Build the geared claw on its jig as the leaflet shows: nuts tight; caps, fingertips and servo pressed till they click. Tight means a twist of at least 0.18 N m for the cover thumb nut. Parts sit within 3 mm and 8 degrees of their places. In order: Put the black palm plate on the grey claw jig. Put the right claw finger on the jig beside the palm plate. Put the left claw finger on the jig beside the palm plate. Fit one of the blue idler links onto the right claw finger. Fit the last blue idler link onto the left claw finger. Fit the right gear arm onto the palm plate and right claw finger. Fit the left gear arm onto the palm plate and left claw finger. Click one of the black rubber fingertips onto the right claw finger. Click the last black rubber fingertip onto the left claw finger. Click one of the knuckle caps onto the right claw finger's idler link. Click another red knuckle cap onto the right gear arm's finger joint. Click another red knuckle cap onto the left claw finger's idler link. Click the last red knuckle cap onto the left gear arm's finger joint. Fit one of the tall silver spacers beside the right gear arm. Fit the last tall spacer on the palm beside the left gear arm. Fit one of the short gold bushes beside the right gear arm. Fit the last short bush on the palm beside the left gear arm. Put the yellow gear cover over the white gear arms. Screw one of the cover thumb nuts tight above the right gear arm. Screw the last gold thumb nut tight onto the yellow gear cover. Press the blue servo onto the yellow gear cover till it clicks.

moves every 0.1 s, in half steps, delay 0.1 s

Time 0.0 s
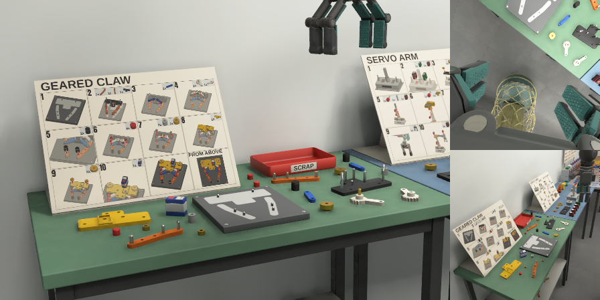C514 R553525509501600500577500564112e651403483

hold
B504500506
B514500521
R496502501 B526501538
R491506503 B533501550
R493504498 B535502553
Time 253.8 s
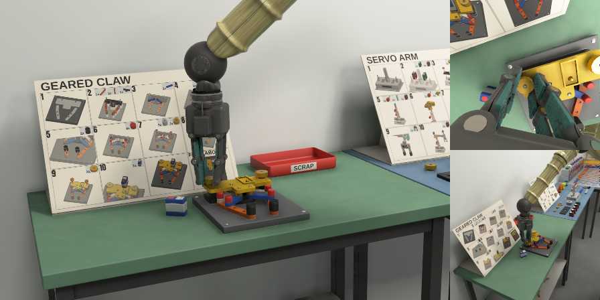C514 R491591561500600499594499467023e583459538

R500502500500606500500
R500502500500604500500e468490447
R499502498502606499500
R500502500502590499500e475496452
R499502498502548499500
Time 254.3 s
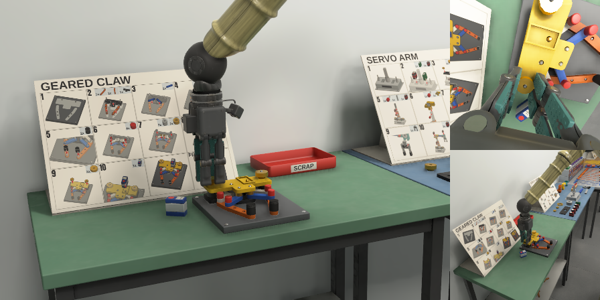C514 R491591561501600500523500403023e574455523

hold
hold
R500502500500498500511
hold
hold
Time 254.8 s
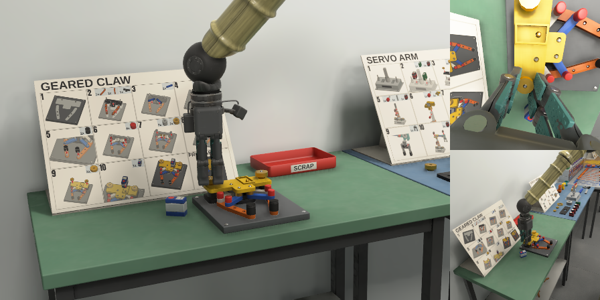C514 R491591561501600500510500401028e573455520

hold
R502498499500496500500
R500498500500464500500
R500498500500422500500
R500498500500400500500
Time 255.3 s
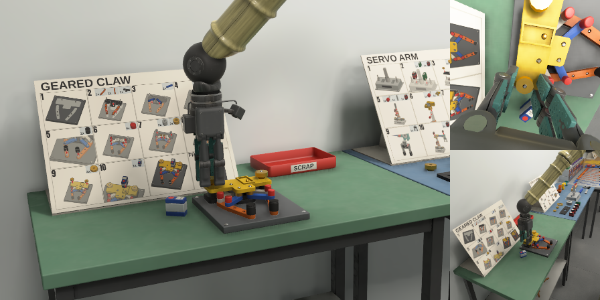C514 R491591561501600500530500405034e574456521

R500500500500394500500e533510560
R500500500500394500500
R500500500500394500500
R499500498500394500500e530518555
R501498497500394500500
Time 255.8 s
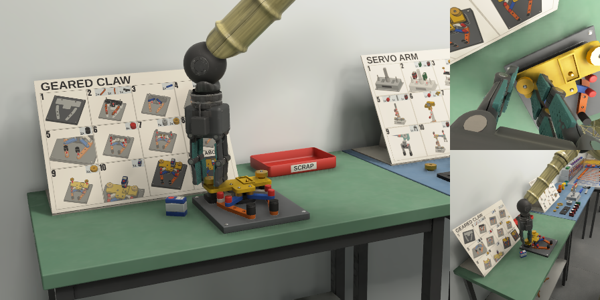C514 R491591561501600500597499474034e581458535

R503500501499394498500
R500500500499396498500e528528549
R498498501500396500500
R500500500500394500500
R501500497500394500500e525530541
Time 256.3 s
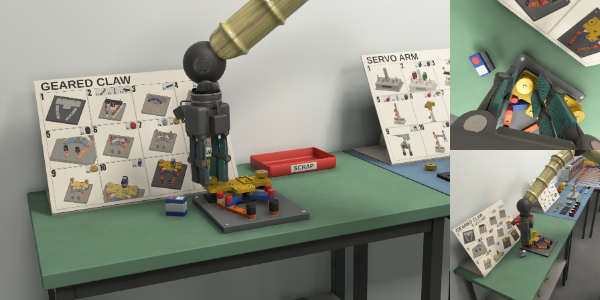C514 R491591561501600500574499568034e589465549

R499500498500394500500
R501500502500396500500
R500498500500396500500e521532534
R501500497500394500500
R500502500500394500500
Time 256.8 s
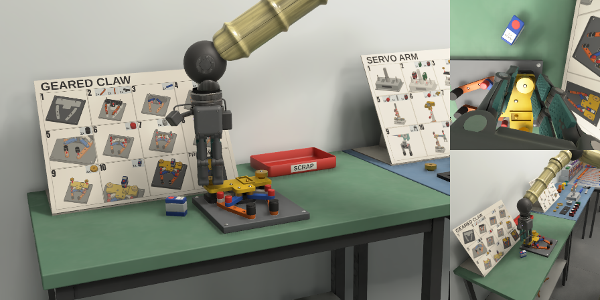C514 R491591561501600500482500598034e595473559

R500500500499394498500e515532526
R500498500500394500500
R500500500500394500500e516532523
R502500499500394500500
R500500500500396500500
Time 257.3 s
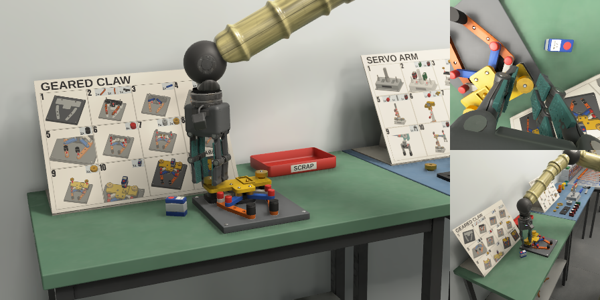C514 R491591561501600500407501537034e599481566

R499500498500396500500e511528517
R501500497500394500500
R501500502500396500500e510526515
R500498500500430500500
R499500498500472500500
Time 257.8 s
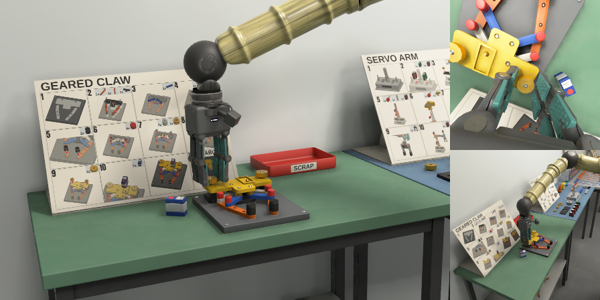C514 R491591562501600500416501445034e602488570

hold
R500500500500502500466
hold
hold
hold
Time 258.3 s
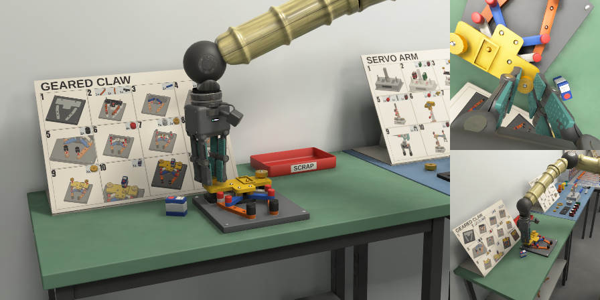C514 R491591561501600500419501441023e602489570

R500500500500502500500
R500500500500536500500
R500500500500578500500e494484492
R500500500500600500500
R500500500500606500500e490474485
R500500500500606500500e490476485
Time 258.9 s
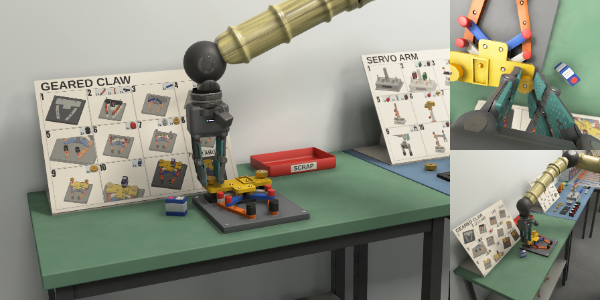C514 R491591561501600500401501486023e601486568

R500500500500606500500
R500500500502606499500e489472481
R499500498502606499500
R499500498500606500500
R500500500500606500500e485468474
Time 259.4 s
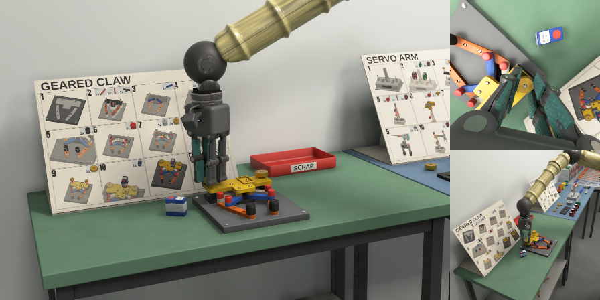C514 R491591561501600500435501576023e598478564

R500500500502606499500e485472474
R500500500502606499500
R499500498500606500500
R499500498500606500500e480470467
R500500500500606500500
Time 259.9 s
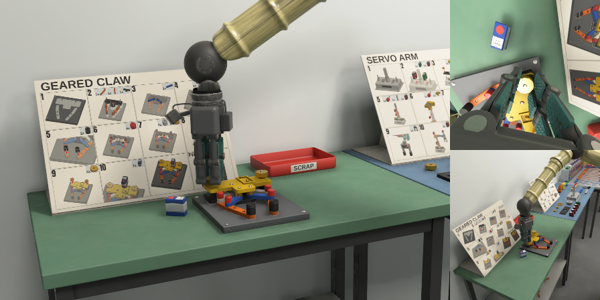C514 R491591561500600500530500595023e593470556

R500500500500604500500
R502500499499604498500e476476461
R500500500499606498500
R500500500500606500500e474476455
R500500500502606499500
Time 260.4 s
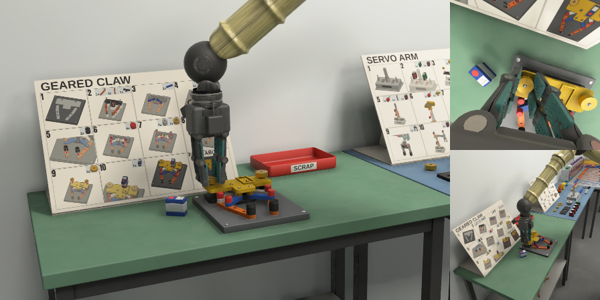C514 R491591561500600499596500526023e587462545

R500502500502606499500e471480450
R500502500500606500500
R500502500500606500500
R502502499500606500500e469486444
R499502498502604499500
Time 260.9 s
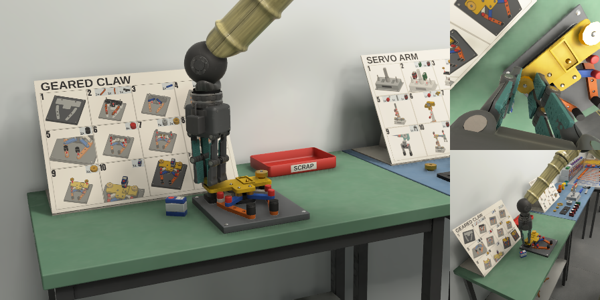C514 R491591561500600500566500425023e578456529

R500502500501602497500e468496447
R500502500500570500500
R500502500500528500500
hold
hold
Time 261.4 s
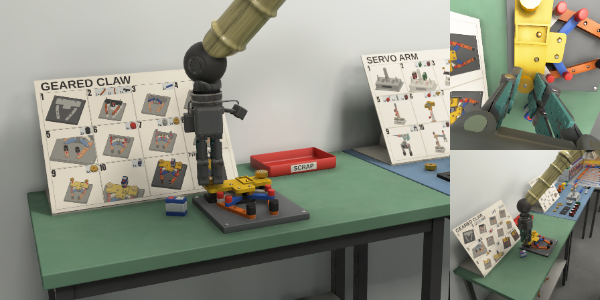C514 R491591561500600500510500401023e574455521

R500500500500500500500
hold
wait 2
R500500500500498500511
hold
hold
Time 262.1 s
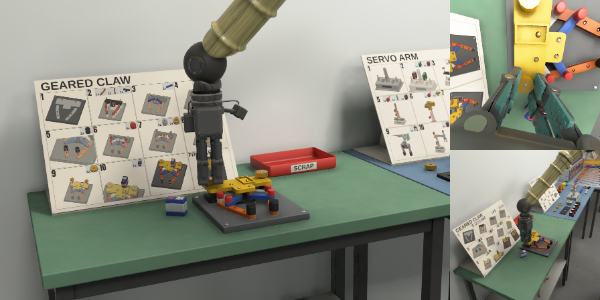C514 R491591561500600500510500401025e574455521

hold
R499498498500490500500
R499500498500450500500
R502502499502412499500
R503500501500396500500e530508555
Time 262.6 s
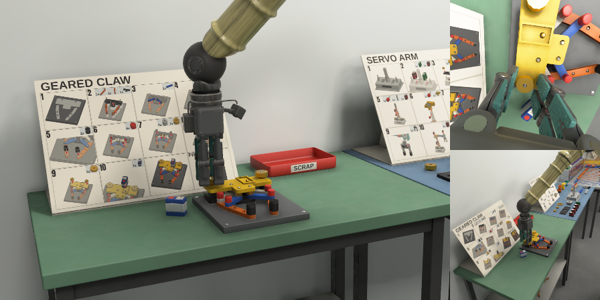C514 R491591561501600500526500404034e575456523

R500498500500394500500
R500500500500394500500e532516558
R499500498500394500500
R500500500500394500500
R500498500500394500500e529524553
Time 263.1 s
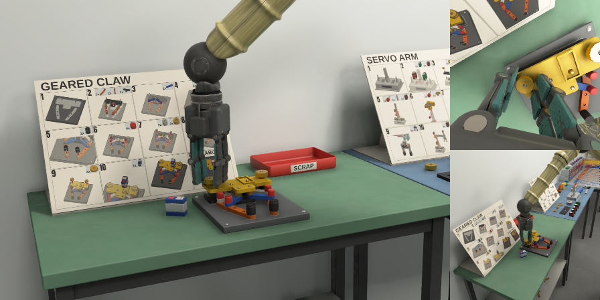C514 R491591561501600500595500470034e583459537

R502500499499396498500
R500500500499396498500
R500500500500394500500e526530545
R500500500500394500500
R500500500500394500500
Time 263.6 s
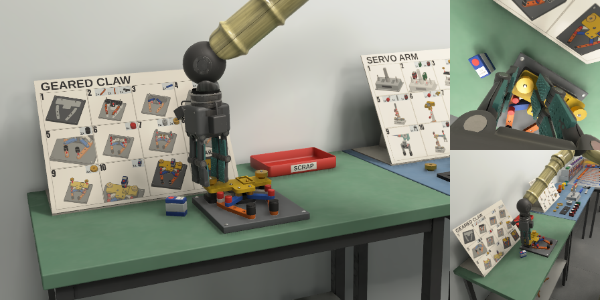C514 R491591561501600500576499565034e590466550

R501500497500394500500e523532537
R501498497500396500500
R501500502500396500500
R500500500500394500500e519532531
R499500498500394500500
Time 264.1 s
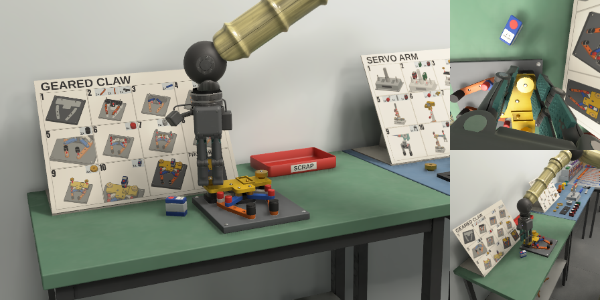C514 R491591561501600500476500597034e597476561

R500500500500394500500
R500500500500394500500e516530523
R501500497500394500500
R500500500500394500500e514530520
R499500498500394500500
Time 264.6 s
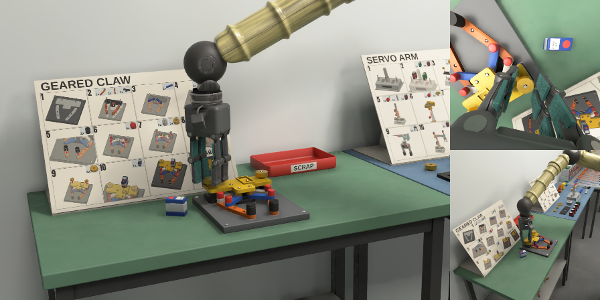C514 R491591561501600500409500541034e600482566

R500500500500394500500e511528517
R500498500500394500500
R500500500500406500500e509524513
R499498498500444500500
R502500499500482500500
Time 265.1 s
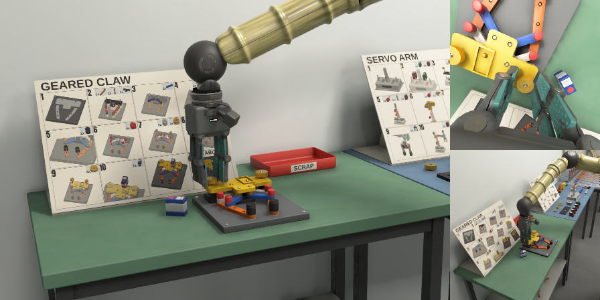C514 R491591561501600500415501447034e602489570

hold
R500500500500500500466
hold
hold
hold
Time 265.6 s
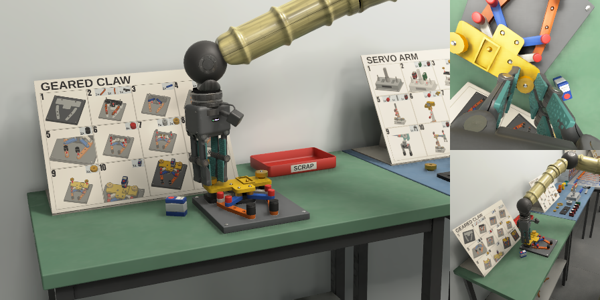C514 R491591561501600500420500440025e603490571

R500500500500510500500
R500500500500550500500
R500500500500588500500e493480490
R500500500500604500500
R500500500500606500500e490476485
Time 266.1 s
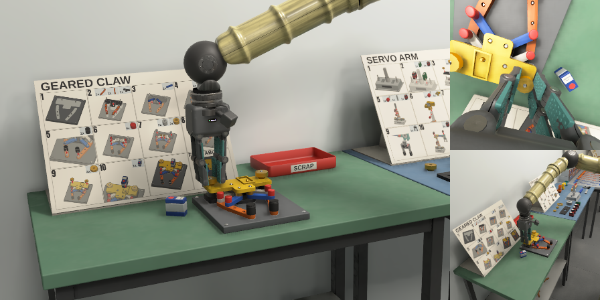C514 R491591561501600500404500472024e602487569

R499500498500606500500
R500500500502606499500e488474482
R500500500502606499500
R500500500500606500500e486472480
R500500500500606500500
